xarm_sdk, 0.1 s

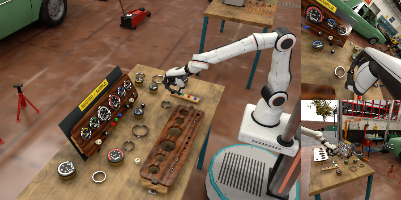R 605 194 102, 2 -1 -100, 95 -32 2, 8, tips 25 45 154, 25 85 156, 9 63 89, -14 60 80, -31 59 72. Base. Camera 227 1493 1114, 29 -73 -62, -92 -39 3
arm.set_servo_cartesian([604.5, 194.3, 102.0, 178.9, 0.1, 71.5])
arm.set_gripper_position(48)
arm.move_thumb(24.7, 45.5, 153.7)
arm.move_index(25.3, 85.4, 156.1)
arm.move_middle(9.2, 63.5, 88.9)
arm.move_ring(-14.0, 60.4, 79.5)
arm.move_little(-30.9, 59.3, 72.3)
base.move(0.0, 0.0, 0.0)

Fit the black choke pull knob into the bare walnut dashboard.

arm.set_servo_cartesian([565.6, 233.7, 102.8, 179.9, 0.4, 69.0])
arm.set_gripper_position(0)
arm.move_thumb(25.4, 51.4, 151.5)
arm.move_index(26.4, 79.3, 153.0)
arm.move_middle(9.2, 62.9, 89.1)
arm.move_ring(-14.2, 60.4, 79.7)
arm.move_little(-30.3, 59.2, 72.4)
base.move(0.0, -0.2, 0.0)
